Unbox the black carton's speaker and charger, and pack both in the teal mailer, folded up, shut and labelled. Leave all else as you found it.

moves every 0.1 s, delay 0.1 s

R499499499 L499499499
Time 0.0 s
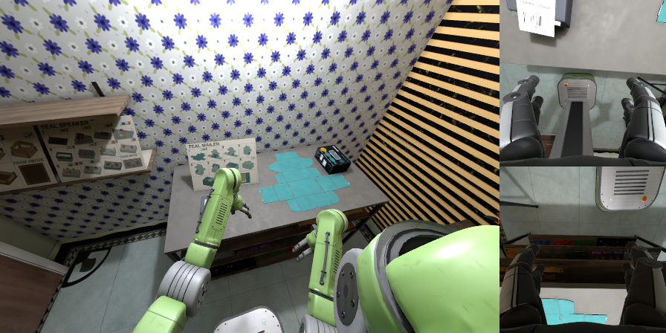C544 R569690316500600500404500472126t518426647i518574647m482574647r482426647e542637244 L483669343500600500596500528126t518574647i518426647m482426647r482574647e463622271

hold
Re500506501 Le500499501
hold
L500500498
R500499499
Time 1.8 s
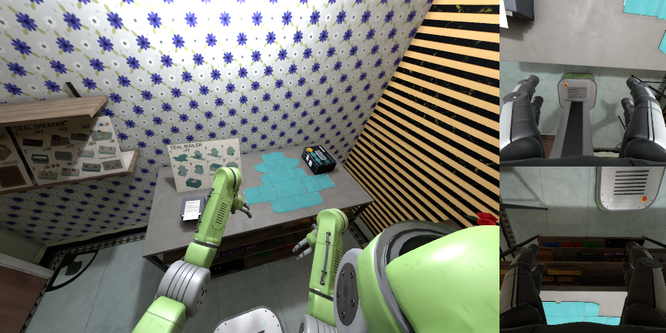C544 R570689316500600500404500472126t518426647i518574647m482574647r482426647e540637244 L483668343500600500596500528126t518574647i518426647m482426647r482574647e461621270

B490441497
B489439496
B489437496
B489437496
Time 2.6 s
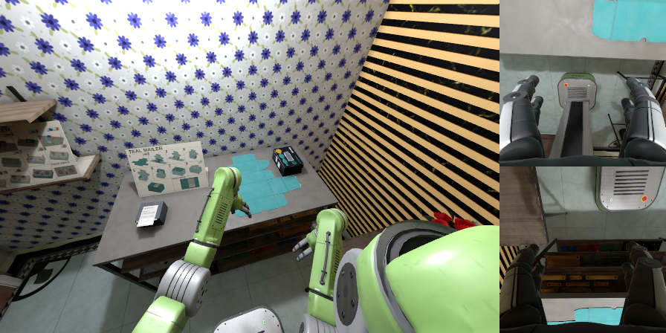C544 R569690316500600500404500472126t518426647i518574647m482574647r482426647e538637244 L483668343500600500596500528126t518574647i518426647m482426647r482574647e459621270

B491447497
B492452497
B493457497
B494462497
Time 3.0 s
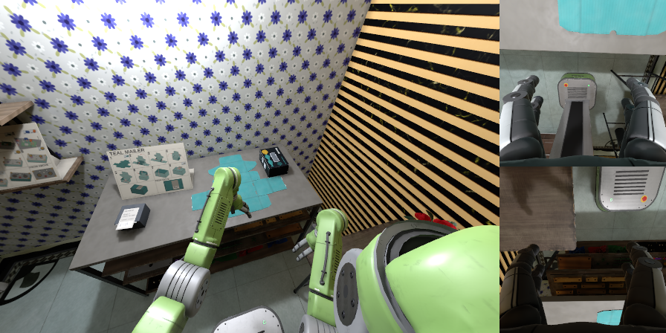C544 R569690316500600500404500472126t518426647i518574647m482574647r482426647e539637244 L482668343500600500596500528126t518574647i518426647m482426647r482574647e459621270

B495468498
B495475499
B496481499
B498488499
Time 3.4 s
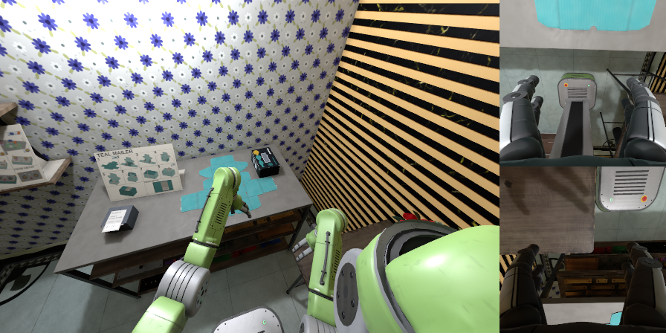C544 R569690316500600500404500472126t518426647i518574647m482574647r482426647e541637244 L482668343500600500596500528126t518574647i518426647m482426647r482574647e462621270

hold
hold
hold
hold
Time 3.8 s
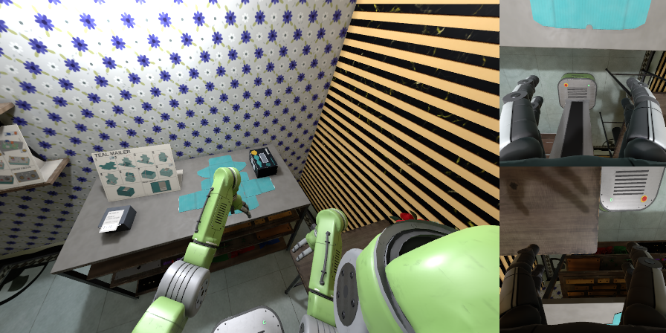C544 R569689316500600500404500472126t518426647i518574647m482574647r482426647e542637245 L482668343500600500596500528126t518574647i518426647m482426647r482574647e462621271

hold
hold
R485497508t500503500i500497500m500497500r500503500 L476509504501495510500t500497500i500504500m500504500r500496500
R468494518t500509500i500491500m500491500r500509500 L450518508502489520500t500491500i500509500m500509500r500491500
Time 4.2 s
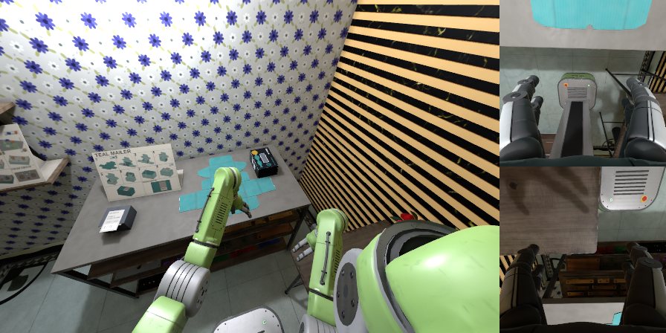C544 R569689316500600500404500472126t518426647i518574647m482574647r482426647e542637245 L482668344499600500596501528126t518574647i518426647m482426647r482574647e463621271

R460493523t500512500i500488500m500488500r500512500 L436520509503487525500t500488500i500512500m500512500r500488500
R459493524t500510500i500489500m500489500r500511500 L433517507504488526500t500489500i500511500m500511500r500489500
R459492522t500508500i500489500m500489500r500511500 L433512505504490527500t500492500i500511500m500511500r500489500
R459492518t500506500i500489500m500489500r500511500 L433506503504491529500t500494500i500511500m500511500r500489500
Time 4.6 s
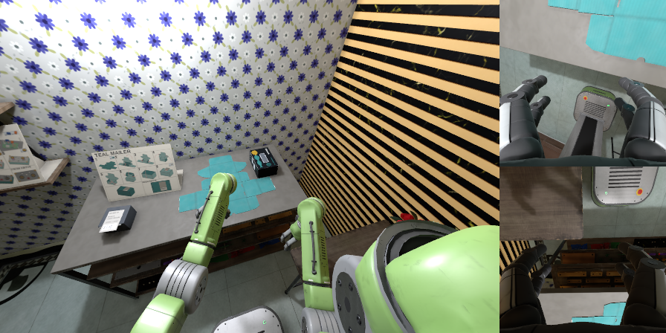C544 R553687326501600500404500472106t518439647i518561647m482561647r482439647e545636249 L455676347464593500584532545106t518561647i518439647m482439647r482561647e461623272

R458492513t500505500i500489500m500489500r500511500 L434500501504492531500t500495500i500511500m500511500r500489500
R456491508t500506500i500489500m500489500r500511500 L434496500504494532500t500495500i500511500m500511500r500489500
R456490503t500507500i500489500m500489500r500511500 L437490501504497532500t500493500i500511500m500511500r500489500
R457491498t500508500i500489500m500489500r500511500 L441486501504499532500t500492500i500511500m500511500r500489500
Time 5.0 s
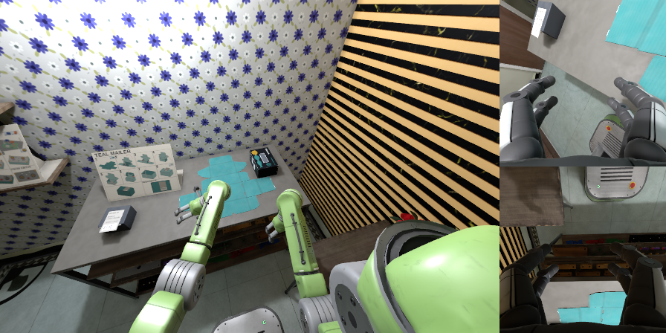C544 R535684331501600500404501472085t518446647i518548647m482548647r482452647e546634256 L427675348428570499558560555086t518554647i518452647m482452647r482548647e459625273

R465493495501505503500t500508500i500489500m500489500r500511500 L447482502504501533500t500491500i500512500m500512500r500488500
R474494493503510506500t500509500i500488500m500488500r500512500 L452478504504503533500t500491500i500512500m500512500r500488500
R482495493504512507500t500509500i500488500m500488500r500512500 L460476506503506532500t500491500i500512500m500512500r500488500
R485496493504513508500t500508500i500487500m500487500r500513500 L467474509502509532500t500492500i500512500m500512500r500488500
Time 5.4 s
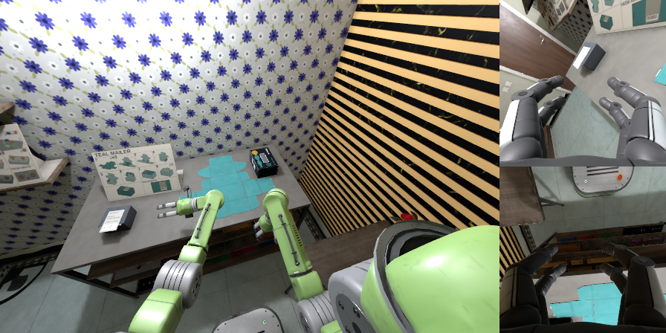C544 R521681330496600503402497481062t518457647i518535647m482535647r482465647e546632256 L405667350405531503527577558062t518543647i518466647m482466647r482534647e457628273

R486496493504513508500t500511500i500493500m500493500r500507500 L475476513501512531500t500489500i500513500m500513500r500488500
R486497493504513507500t500512499i500494499m500494499r500506499 L482477517500515530500t500488500i500513500m500513500r500487500
R486497493504514507500t500512500i500496500m500496500r500504500 L490480522499518528500t500488500i500513500m500513500r500487500
R486496493504514508500t500503499i500494498m500494498r500506498 L498484528498520525500t500487500i500508500m500508500r500489500
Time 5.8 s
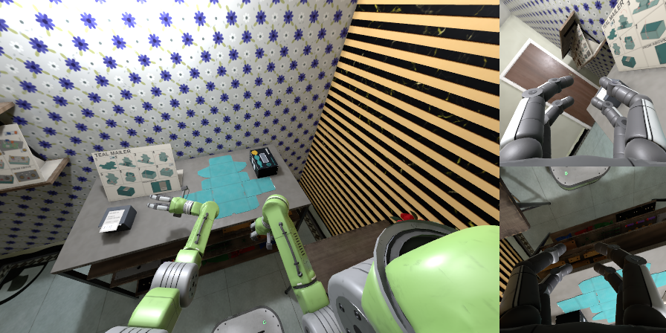C544 R515679328487599510401487500039t518470647i518525647m482525647r482475647e547632250 L395655358403489521502583556034t518530647i518480647m482480647r482520647e453631274

R486496493504513508500t500512496i500478493m500478493r500521493 L505488534497523522500t500487500i500506500m500506500r500494500
R486497492504513507500t500504500i500499500m500499500r500501500 L511492540496527518500t500487499i500504499m500504499r500496499
R486497492504513507500t500508499i500492498m500492498r500508498 L515497547493529512500t500496498i500508497m500508497r500492497
R486497493504513507500t500499502i500510503m500510503r500490503 L518500553491530507500t500488494i500521490m500521490r500479490
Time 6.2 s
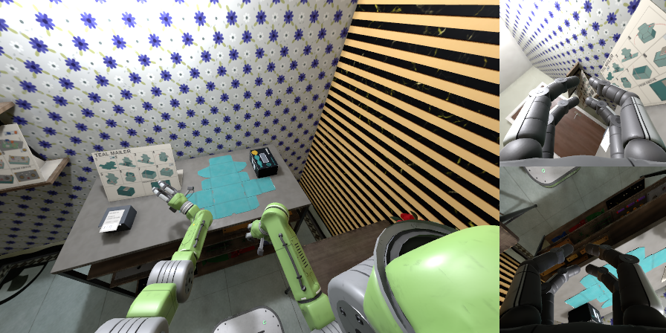C544 R509678325480596519405476518019t518479645i518514644m482514644r482486644e550632244 L398650374422465552497585552011t518515647i518488647m482488647r482512647e450632276

R486497493504513507500i500507502m500507502r500493502 L521504555488530502500t500497500i500500501m500500501r500500501
R486498493504514507500 L522509554485529498500t500492498i500508497m500509496r500492496
R485498493504514508500 L524513549483526495500t500491498i500509496m500513494r500487494
R485498493504513508500 L525516543481524493500t500501501i500494502m500496501r500504501
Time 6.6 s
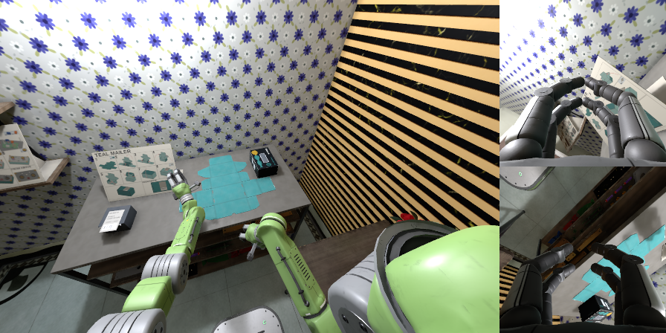C544 R503677323475592529413465535027t518478646i518521646m482521646r482479646e555632239 L408653398450476583513593535000t518509645i518496644m482494645r482506645e446629279

R486499493504513507500e512504495 L527519535479521492500t500502502m500495502
R485499493504513507500 L527522528477519492500m500495502r500506502
R485499494504513507500 L528524521476517493500r500503501
R485499494504513508500 L528524514475515493500
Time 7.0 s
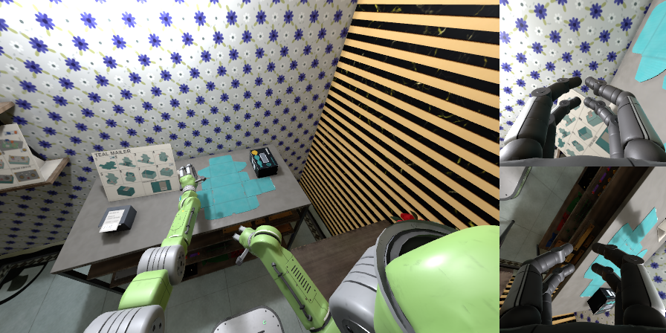C544 R496676321472588539425455549027t518478646i518522647m482522647r482478647e560633236 L419662413475507597529596501005t518511646i518490646m482490646r482510646e444625283

R485500494504514508500 L530526506472513493500
R484501494504514507500 L531527498470511494500e501471517
R485502494504513507500 L532525489469510495500e504478512
R485502494504513507500 L533522482469507497500e507487509
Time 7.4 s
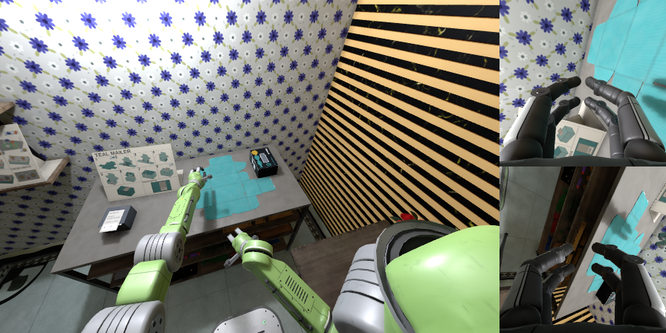C544 R490677319473582550442445560027t518478646i518522647m482522647r482478647e565633238 L433675414494546589534585459005t518511647i518489646m482489647r482511646e444616288

R484501495504514507500 L537513478470505498500e512489509
R484502495504514507500 L541504476470504501500e517487511
R485503496504513507500 L548492476473502504500e524484511
R485504496504513507500e497504507 L555482477477501507500e531483511
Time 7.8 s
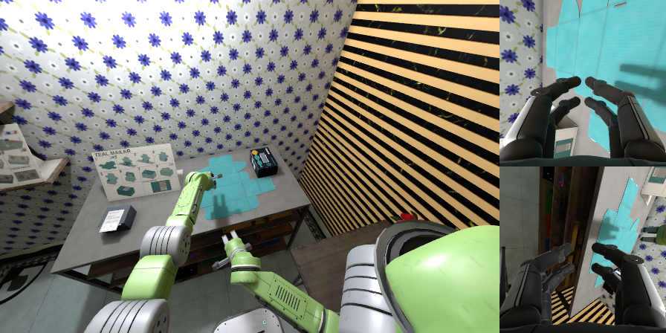C544 R483677318476576560460436566027t518478646i518522647m482522647r482478647e567634243 L448680405499578562530559426005t518511647i518489646m482489647r482511646e449610291

R485504496504514507500 L559474478483499509500
R485504496503513507500 L557471481487499509500
R490502497502508505500e492502506 L537480488493499506500e523486506
Re497502502 L515491495e509495504
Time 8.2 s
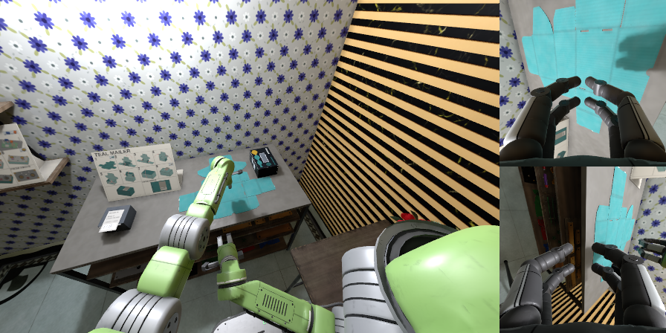C544 R477679317480571568479430568027t518478646i518522647m482522647r482478647e562636249 L471671396488589543525545414005t518511647i518489646m482489647r482511646e462603294

Re500501500 Le501500502
hold
hold
hold
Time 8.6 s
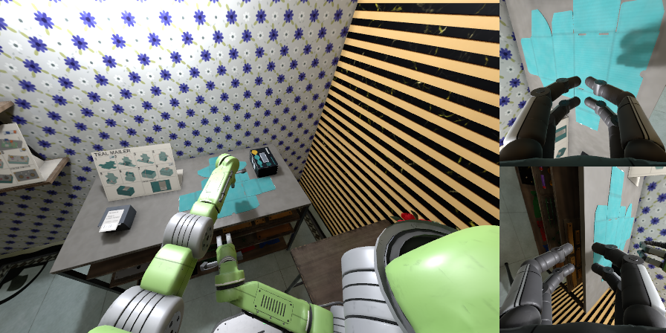C544 R477678317480571568481429568027t518478646i518522647m482522647r482478647e562636249 L472670396488590542525544414005t518511647i518489646m482489647r482511646e465602294

hold
R500499498 L500498498
R500499497 L500498497
hold
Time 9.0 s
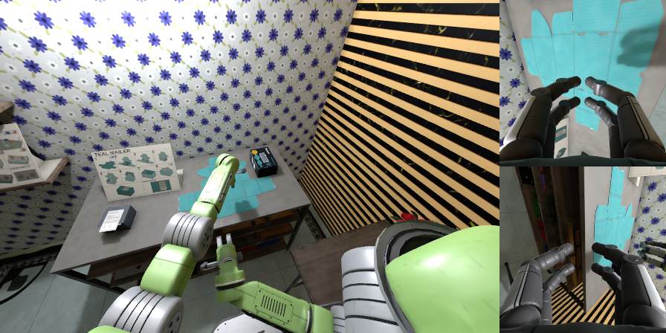C544 R477678317480571568481429568027t518478646i518522647m482522647r482478647e562636249 L472670396488590542525544414005t518511647i518489646m482489647r482511646e465602294

hold
hold
R499501499 L500501499
R499506499e499507500 L500506499e500506502
R499513499e498515501 L500513498e500513501
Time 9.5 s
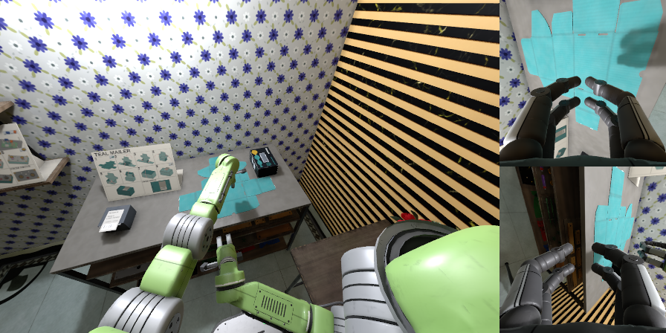C544 R477679316480571568480429568027t518478646i518522647m482522647r482478647e562636249 L472670395488590542525544414005t518511647i518489646m482489647r482511646e465602294

R500520499e499522500 L499519498e500521501
R500524499e500526500 L499524499e500525501
R500529499e500527500 L499529499e500527502
R500529499e499525500 L500528499e500525502
